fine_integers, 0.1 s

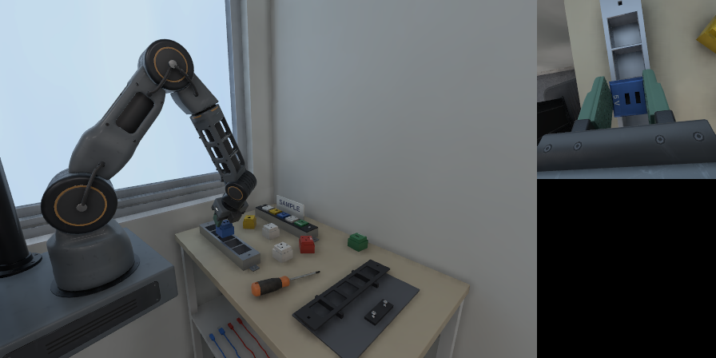R 429 51 100, 10 65 -76, 99 -16 -1, 37. Base. Camera -28 -588 438, 70 66 -26, 68 -73 -2
42915,5124,9989,-19694,-16625,-7227,3682,0,0,0

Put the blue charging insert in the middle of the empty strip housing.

42959,5075,9889,-19713,-16615,-7241,102,-2,0,3
